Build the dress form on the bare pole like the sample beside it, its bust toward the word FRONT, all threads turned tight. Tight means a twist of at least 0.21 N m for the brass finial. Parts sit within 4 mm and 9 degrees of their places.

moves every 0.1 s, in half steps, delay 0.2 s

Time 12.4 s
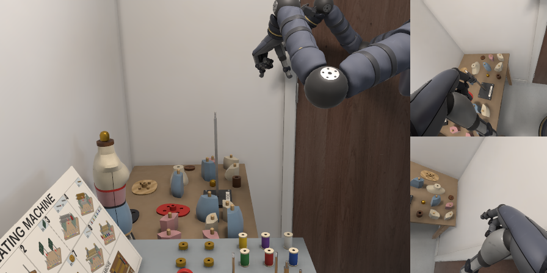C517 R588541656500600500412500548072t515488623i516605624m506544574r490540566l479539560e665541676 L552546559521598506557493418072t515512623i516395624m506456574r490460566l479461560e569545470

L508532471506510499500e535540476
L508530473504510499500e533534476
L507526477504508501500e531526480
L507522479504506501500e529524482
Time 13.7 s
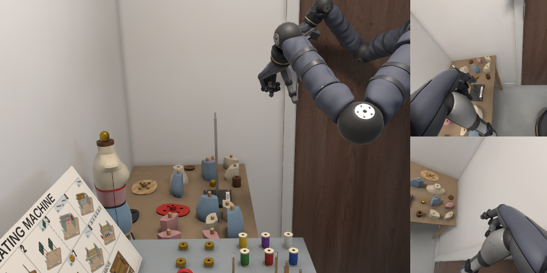C517 R588541656500600500412500548072t515488623i516605624m506544574r490540566l479539560e665541676 L556559548523597511544500410072t515512623i516395624m506456574r490460566l479461560e582558461

R494530481496488503500e506532489
R493538475494482503500e508544485
R492546467493478505500e512548481
R493554461491476507500e519556478
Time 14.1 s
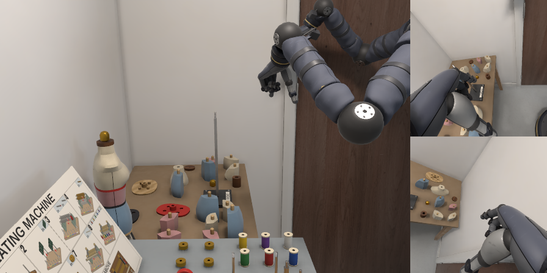C517 R587546653499600498409500542072t515488623i516605624m506544574r490540566l479539560e666547674 L556559548523597511544500410072t515512623i516395624m506456574r490460566l479461560e582558461

R496560455491474509500e526564473
R498562451490474513500e532568468
R502560450488474515500e539568463
R508560451488476517500e546568458
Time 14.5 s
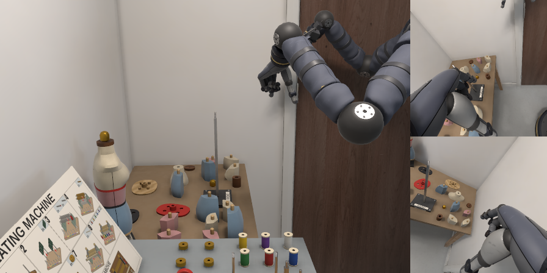C517 R585558644494599491403496524072t515488623i516605624m506544574r490540566l479539560e672561668 L556559548523597511544500410072t515512623i516395624m506456574r490460566l479461560e582558461

R512558451490478517500e552566454
R516554454489480519500e557562449
R519546460489484521500e563556448
R523542465491490519500e565550448
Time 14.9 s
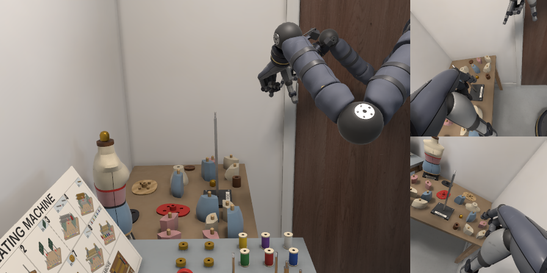C517 R587571633484597480401485507072t515488623i516605624m506544574r490540566l479539560e683575658 L556559548523597511544500410072t515512623i516395624m506456574r490460566l479461560e582558461

R526538471493492519500e565540448
R525532477496494518500e563534450
R524526483496498516500e559526453
R524522487498500514500e554518459
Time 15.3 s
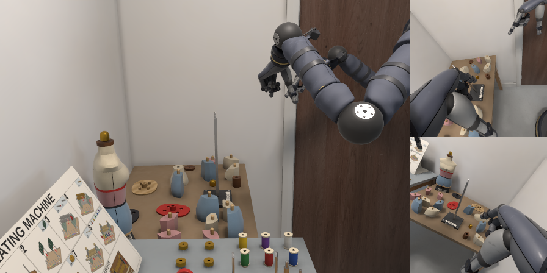C517 R591579625472592473404471500072t515488623i516605624m506544574r490540566l479539560e697585647 L556559548523597511544500410072t515512623i516395624m506456574r490460566l479461560e582558461

R521518491498500512500e545512463
R517512494499502508500e536508470
R513510496499502506500e527504479
R508506497e516504488
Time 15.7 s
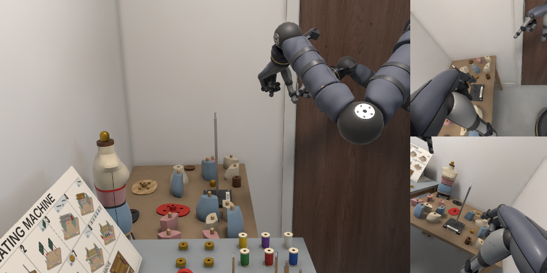C517 R596583623463588472408461500072t515488623i516605624m506544574r490540566l479539560e707588639 L556559548523597511544500410072t515512623i516395624m506456574r490460566l479461560e582558461

hold
hold
hold
B505500505
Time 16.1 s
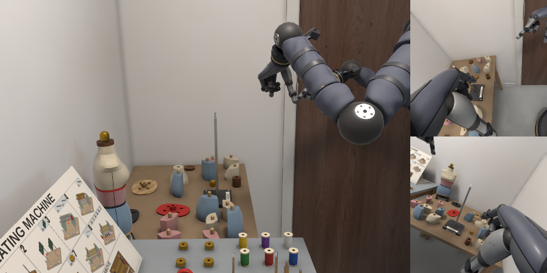C517 R597584622461588472409460501072t515488623i516605624m506544574r490540566l479539560e709588637 L556559548523597511544500410072t515512623i516395624m506456574r490460566l479461560e582558461

B516500516
B531501531
R490504503500500500500 L490504501 B543502543
B552502551
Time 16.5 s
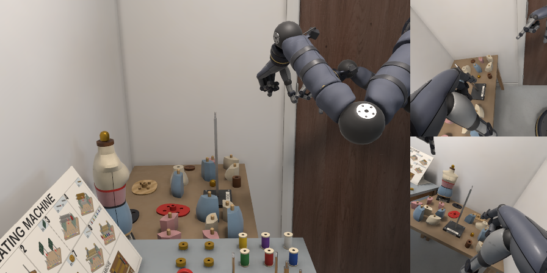C517 R589584621462587470409459497072t515488623i516605624m506544574r490540566l479539560e699588642 L551559544522597513548500412072t515512623i516395624m506456574r490460566l479461560e580558459

B558503555
R498500498 B559503558
B555503555
B548502547
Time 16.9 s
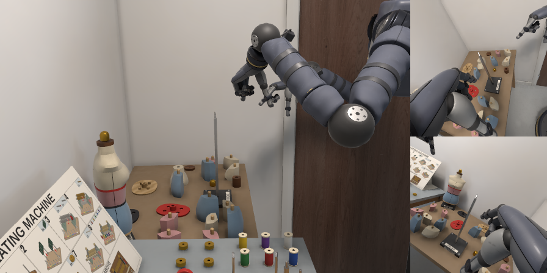C517 R553585615468587464411459482072t515488623i516605624m506544574r490540566l479539560e660588653 L529559533520597516562500422072t515512623i516394624m506456574r490460566l479461560e574558453

B538502537
B525501525
R508496501 B512501510
L510496501 B509500495
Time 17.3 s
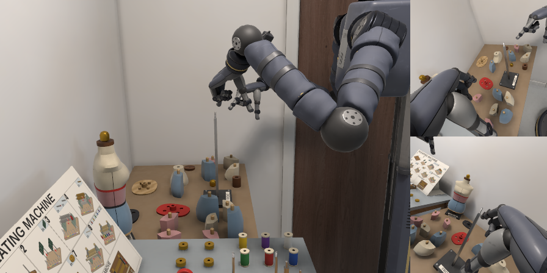C517 R529585606473588460413460471072t515488623i516605624m506544574r490540566l479539560e631588658 L515560522519596518571500430072t515512623i516394624m506456574r490460566l479461560e570558449

B518500484
B532500473
R487506504 L483506506 B545499463
B554498455
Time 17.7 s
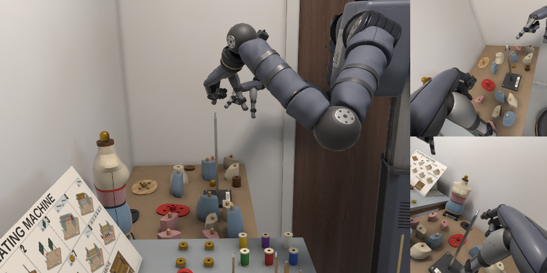C517 R527583611470587462413458474072t515488623i516605624m506544574r490540566l479539560e627588659 L509558528518597518569501427072t515512623i516395624m506456574r490460566l479461560e558558453

B558498453
R501500504 B558498454
B554498455
B547498461
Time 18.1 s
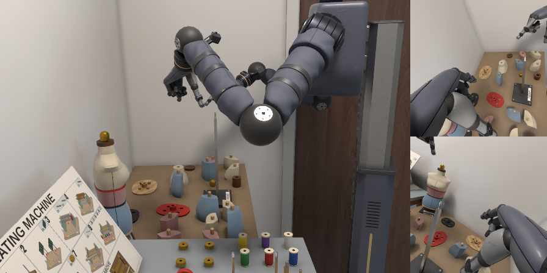C517 R508585632466588466410459486072t515488623i516605624m506544574r490540566l479539560e617588665 L479560552521597515558500419072t515512623i516395624m506456574r490460566l479461560e519558470

B537499470
B524499481
B510500491
hold
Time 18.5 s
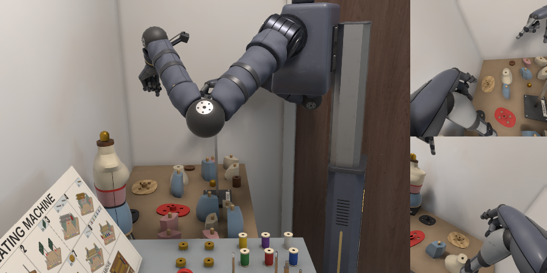C517 R498585648463588469409460495072t515488623i516605624m506544574r490540566l479539560e611588670 L462560571523596512550499413072t515512623i516394624m506456574r490460566l479461560e495558485

hold
R502498496 L504498497
hold
hold
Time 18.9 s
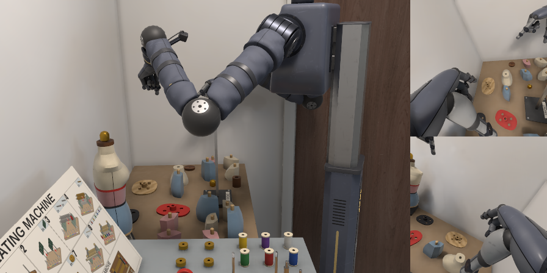C517 R500584647462587470409459495072t515488623i516605624m506544574r490540566l479539560e611588669 L464559570522597513550500413072t515512623i516394624m506456574r490460566l479461560e494558485

hold
hold
hold
hold
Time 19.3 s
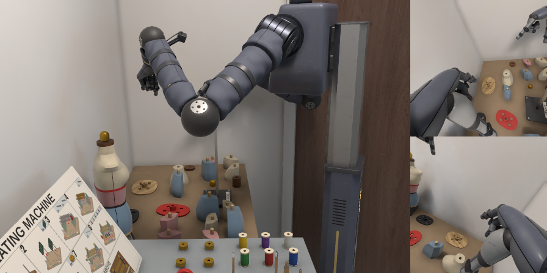C517 R499584647462587469409459495072t515488623i516605624m506544574r490540566l479539560e610588670 L463559570523597513550500413072t515512623i516394624m506456574r490460566l479461560e494558485

R482494498501508494500t500504501i500496501 L509494521500498500500t500496501i500504501
R465488493502516486500t500512501i499489501 L523486543500496498500t500488501i500511501
R453482492500520482500t500511501i500488501 L534478563502494498500t500489501i500512501
R447480491499524480500t500513500i500486500 L545474576502492496500t500487500i500514500
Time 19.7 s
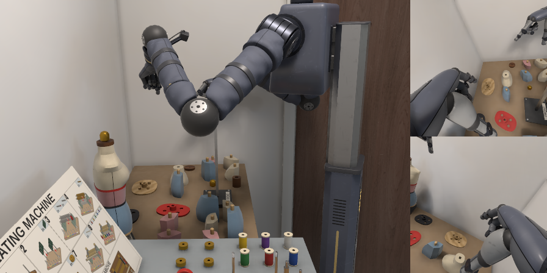C517 R496583647465589472407464500065t515492624i515600625m506544574r490540566l479539560e603590668 L466558575523596513551500414064t515508624i516400625m506456574r490460566l479461560e492558488

R445478491499526478500t500512500i500487500 L552474583502492496500t500488500i500513500
R445478491499526478500t500513500i500487500 L553482586502492496500t500487500i500512500
R445476491499526478500t500514500i500487500 L560500580502492496500t500493500i500506500
R445476489497524479500t500511500i500495500e398468507 L565520573502492496500t500495500i500503500e494530574
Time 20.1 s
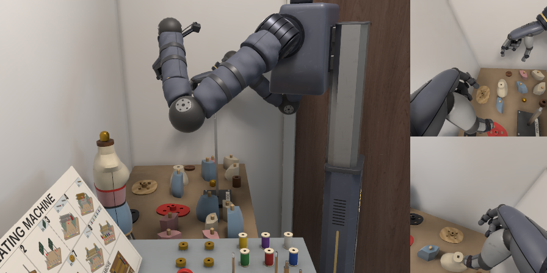C517 R484579645475594476404479519040t515508624i515583625m506544574r490540566l479539560e580591663 L476553593524596516556500417040t515492624i516417625m506456574r490460566l479461560e484560504

R447478489497524479500t500503500i500495500e410456523 L568532567502492498500t500494500i500507500m500500499r500499499l500499499
R450482494496524481500t500502500e419454518 L570540566502490498500t500499500i500501500m500501500r500499500
R460484495496518485500t500498500i500499500e438464508 L572542564502490496500t500494500i500507500m500500499r500500499
R474488495495512489500t500509499i500491499m500500499r500500499l500500499e459474505 L570544564504492497500t500501500i500497500m500500501r500500501
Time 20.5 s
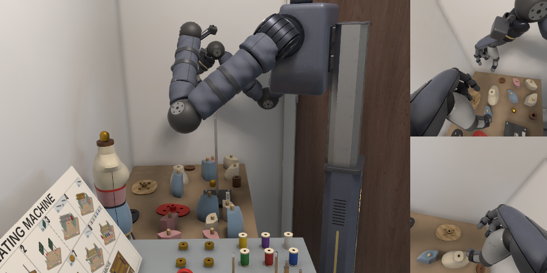C517 R473574643486596477407495537028t515517624i515575625m506544574r490540566l479539560e559582666 L491559608525595519561500421030t515485624i516423625m506457574r490460566l478461560e484566519

R488492496t500502500i500499500m501500500r500501500e479486503 L569548561504492499500
R498498500500502500500t500509499i500492499m500500499r500500499 L567556555502492498500
Rt500498500i500503500m500500501r500500501 L561566546502492496500
L553578539502492496500t500501500
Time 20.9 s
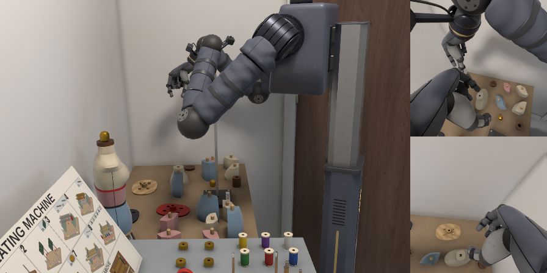C517 R469573642489597476409500542021t515521624i515571625m507544574r490540566l479539559e553579666 L506570622526594523566500425032t515486624i516420625m506457575r490460566l478461559e491575532

Rl500500501 L543588526504492499500
L533594512504492499500
L524600501502490496500
L517602496502490496500e547522448
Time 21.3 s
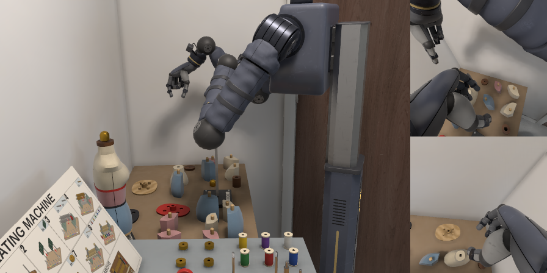C517 R469573642489597476409500542024t515520624i515574625m506543575r490540566l479539560e554579666 L516589628526593526571500429033t515487624i516420625m506457575r490460566l478461559e502585529

L513604492504492499500e543516445
L513604490504492499500e545514451
L513604490502490498500e546514460
L513602492502492498500
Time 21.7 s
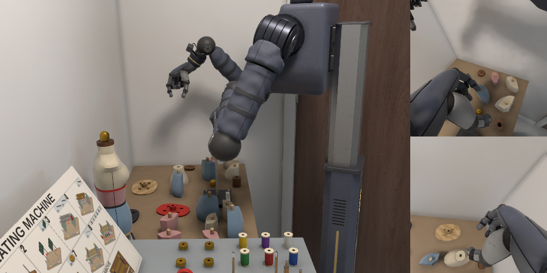C517 R469573642489597476409500542024t515520624i515574625m506543575r490540567l479539560e554579666 L519612627526592530575500434033t515487624i516420625m506457575r490460566l478461559e513589518

L513600494504492499500
R500500500 L513594494504492499500
L511582495502492498500
L508568499502494498500e526508501
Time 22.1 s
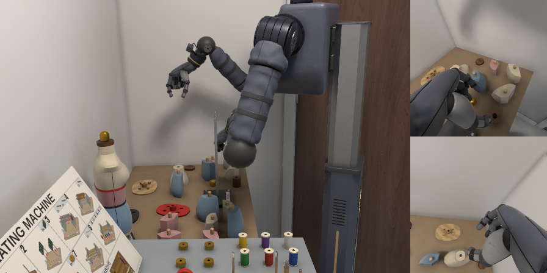C517 R469573642489597476409500542024t515520624i515574625m506543575r490540567l479539560e554579666 L522634625526591534579500439033t515487624i516420625m506457575r490460566l478461559e523592513

L506548503502496498500e516506504
L504530502e513506506
L504514502500498500500e507504505
hold
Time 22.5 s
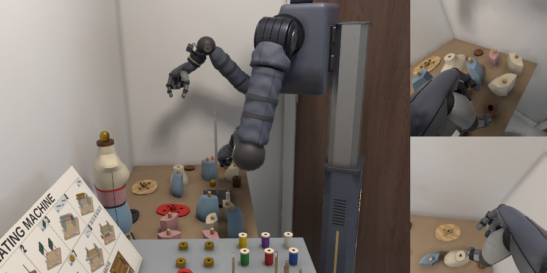C517 R469573642489597476409500542024t515520624i515574625m506543575r490540567l479539560e554579666 L524645626526590536581500441033t515487624i516420625m506457575r490460566l478461559e527593513

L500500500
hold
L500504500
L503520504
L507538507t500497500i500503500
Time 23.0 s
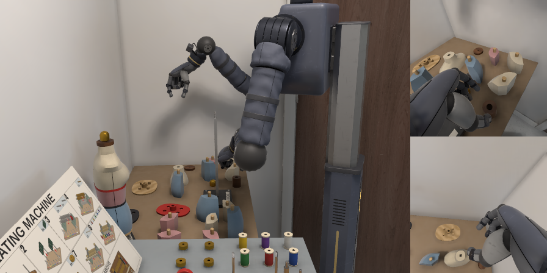C517 R469573642489597476409500542024t515520624i515574625m506543575r490540567l479539560e554579666 L524646626526590536581500442033t515487624i516420625m506457575r490460566l478461559e528593514

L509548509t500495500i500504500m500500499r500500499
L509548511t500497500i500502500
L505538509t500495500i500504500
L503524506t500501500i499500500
